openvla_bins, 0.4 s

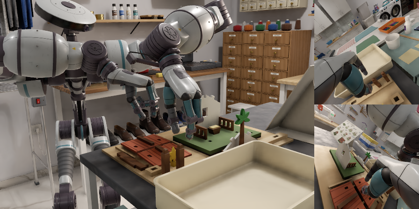R -32 28 985, 28 95 16, 91 -20 -37, 6, tips 21 39 154, 23 77 155, 9 54 93. L 66 65 783, 4 98 21, -55 -16 82, 20, tips 21 -30 153, 23 -86 155, 9 -55 93. Camera 396, -3 -97 -24

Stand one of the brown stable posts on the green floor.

128 128 128 128 128 128 15 128 128 128 128 128 128 128 128 128 125 134 123 127 108 123 43 128 128 128 128 128 128 128 128 128
